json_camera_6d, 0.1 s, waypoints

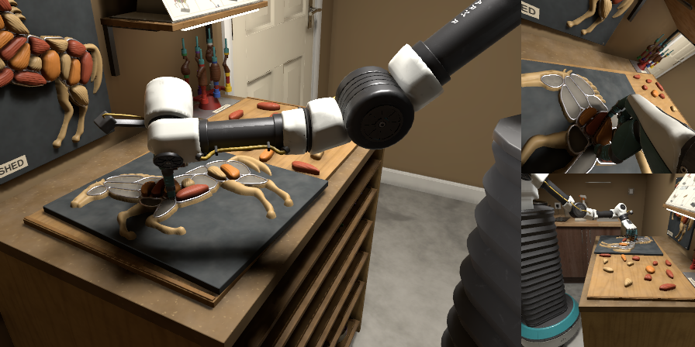R -176 19 853, 1 88 48, -20 -47 86, 37, tips 15 12 125, 15 83 125, 7 44 64, -10 42 58, -21 42 52. Base. Camera 471, -1 -88 -47
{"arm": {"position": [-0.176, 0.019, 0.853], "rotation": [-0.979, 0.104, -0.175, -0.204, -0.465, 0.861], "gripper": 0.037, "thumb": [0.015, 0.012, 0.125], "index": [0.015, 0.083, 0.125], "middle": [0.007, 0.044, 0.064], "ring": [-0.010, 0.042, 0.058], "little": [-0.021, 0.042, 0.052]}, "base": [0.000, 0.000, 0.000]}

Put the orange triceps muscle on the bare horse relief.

{"arm": {"position": [-0.176, 0.020, 0.853], "rotation": [-0.979, 0.109, -0.174, -0.205, -0.462, 0.863], "gripper": 0.040, "thumb": [0.015, 0.009, 0.125], "index": [0.014, 0.086, 0.125], "middle": [0.007, 0.044, 0.064], "ring": [-0.010, 0.042, 0.058], "little": [-0.020, 0.041, 0.053]}, "base": [0.000, 0.000, 0.000]}
